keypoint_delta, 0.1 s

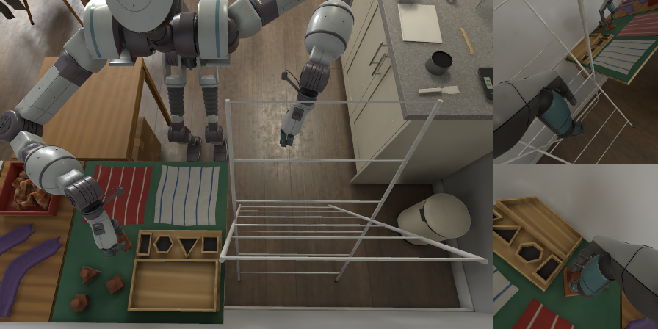R -474 1120 161, 0 100 1, 17 1 -99, 17, tips 21 40 152, 31 77 154, 6 79 154. L 147 1018 526, 0 100 0, 39 0 92, 28, tips 21 -24 153, 22 -91 154, 8 -54 93. Base. Camera 1210, -1 93 37, 100 1 0

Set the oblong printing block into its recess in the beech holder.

R518500498506500486494500515t503522493i499486495m501492497 L500500500499500496502500504t500500500i499500500m500500500 B500500500
